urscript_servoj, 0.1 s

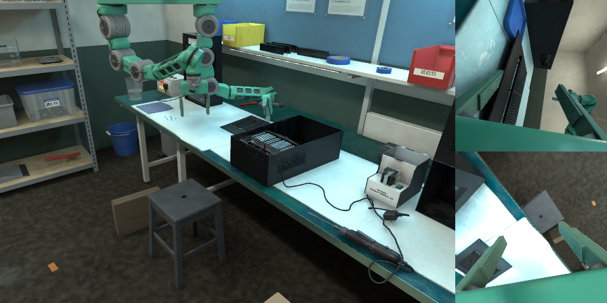R joints -34 14 51 47 119 148 153, 470 77 967, 0 0 -100, 0 -100 0, 104. L joints 87 -7 3 88 132 -144 -145, 232 513 837, 89 -42 -20, 10 -25 96, 104. Torso joints 304. Base. Camera 1849 -154 1454, -87 24 -44, 26 96 1
servoj([-0.5882, 0.2529, 0.8943, 0.8225, 2.0852, 2.5900, 2.6737]) # right
rq_move(0) # right
servoj([1.5240, -0.1227, 0.0608, 1.5324, 2.3033, -2.5072, -2.5244]) # left
rq_move(1) # left
set_torso([0.304])
set_base([0.000, 0.000, 0.0000])

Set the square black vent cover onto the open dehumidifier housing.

servoj([1.5206, -0.1274, 0.0603, 1.5362, 2.3003, -2.5004, -2.5282]) # left
set_base([0.000, 0.000, 0.0001])
